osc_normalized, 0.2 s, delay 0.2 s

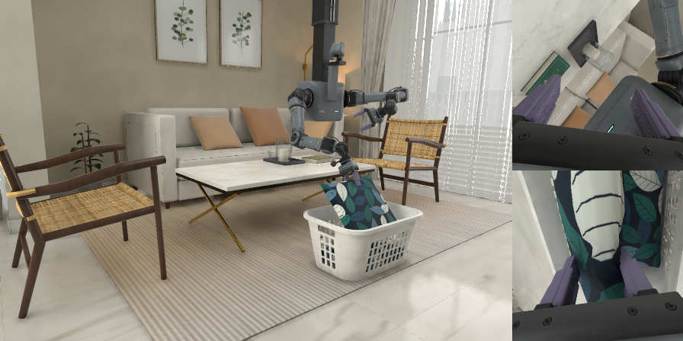R 673 -349 400, 48 -3 -88, -88 -10 -47, 52. L 326 33 708, -73 -52 -44, -14 -52 85, 94. Base. Camera 1990 -1754 815, -84 51 -18, 52 85 1

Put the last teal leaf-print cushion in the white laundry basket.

[-0.033, -0.002, -0.181, 0.006, -0.038, 0.008, 0.07, 0.000, 0.000, 0.000, 0.000, 0.000, 0.000, -1.00, 0.000, 0.000, 0.000]
